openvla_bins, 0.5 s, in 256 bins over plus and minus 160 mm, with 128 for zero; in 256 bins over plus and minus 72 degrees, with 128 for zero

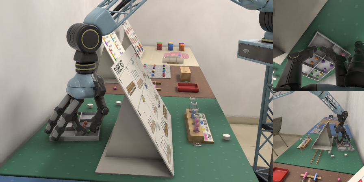R -151 112 979, 0 96 28, -83 15 -53, 8, tips 0 -16 176, 30 117 163, 0 15 178, -30 116 163. Base. Camera 402, 1 -96 -27

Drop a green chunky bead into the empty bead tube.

127 96 123 128 128 128 0 128 128 128 128 128 128 128 128 128 128 128 128 128 128 128
